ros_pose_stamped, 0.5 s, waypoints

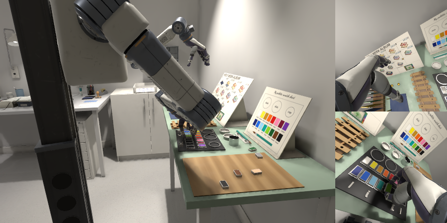R 409 49 33, 0 0 -100, 94 -34 0, 14, tips 15 27 124, 16 67 125, 7 45 62, -10 42 56, -22 42 51. L 569 258 348, 0 0 -100, -100 0 0, 96, tips 15 12 123, 21 -106 124, 4 -106 125, -13 -107 122, -28 -104 102. Base. Camera 36 -726 398, 32 91 -28, 94 -34 -3
right_pose: {position: {x: 0.4094, y: 0.0490, z: 0.0334}, orientation: {x: 0.818, y: 0.575, z: -0.001, w: 0.001}}
right_gripper: {position: 0.0144}
right_thumb: {thumb_x: 0.0150, thumb_y: 0.0265, thumb_z: 0.1241}
right_index: {index_x: 0.0156, index_y: 0.0670, index_z: 0.1250}
right_middle: {middle_x: 0.0065, middle_y: 0.0448, middle_z: 0.0624}
right_ring: {ring_x: -0.0105, ring_y: 0.0421, ring_z: 0.0561}
right_little: {little_x: -0.0220, little_y: 0.0417, little_z: 0.0509}
left_pose: {position: {x: 0.5693, y: 0.2579, z: 0.3483}, orientation: {x: 0.707, y: -0.707, z: 0.000, w: 0.000}}
left_gripper: {position: 0.0960}
left_thumb: {thumb_x: 0.0150, thumb_y: 0.0120, thumb_z: 0.1231}
left_index: {index_x: 0.0211, index_y: -0.1056, index_z: 0.1242}
left_middle: {middle_x: 0.0040, middle_y: -0.1062, middle_z: 0.1253}
left_ring: {ring_x: -0.0126, ring_y: -0.1069, ring_z: 0.1215}
left_little: {little_x: -0.0282, little_y: -0.1044, little_z: 0.1022}
base: {forward: 0.0000, left: 0.0000, turn_left: 0.000}

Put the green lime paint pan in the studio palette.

right_pose: {position: {x: 0.4079, y: 0.0485, z: 0.0241}, orientation: {x: 0.823, y: 0.568, z: 0.000, w: 0.000}}
right_gripper: {position: 0.0000}
right_thumb: {thumb_x: 0.0152, thumb_y: 0.0336, thumb_z: 0.1229}
right_index: {index_x: 0.0165, index_y: 0.0594, index_z: 0.1231}
right_middle: {middle_x: 0.0065, middle_y: 0.0448, middle_z: 0.0625}
right_ring: {ring_x: -0.0107, ring_y: 0.0423, ring_z: 0.0560}
right_little: {little_x: -0.0215, little_y: 0.0417, little_z: 0.0507}
left_pose: {position: {x: 0.5692, y: 0.2578, z: 0.3483}, orientation: {x: 0.707, y: -0.707, z: 0.000, w: 0.000}}
base: {forward: -0.0001, left: 0.0000, turn_left: 0.000}
